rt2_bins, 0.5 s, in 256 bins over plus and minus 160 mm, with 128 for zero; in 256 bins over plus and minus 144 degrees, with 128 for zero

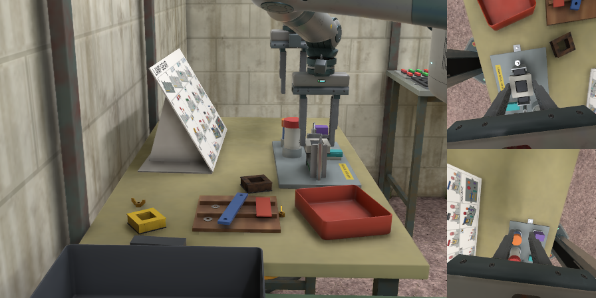R 426 -341 168, 0 0 -100, -100 -1 0, 40. L 384 -78 90, 0 -1 -100, 100 0 0, 58. Base. Camera 562 1195 454, 4 -96 -29, -100 -4 0

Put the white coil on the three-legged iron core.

0 128 128 128 128 128 128 176 128 128 118 128 128 128 149 128 128 128
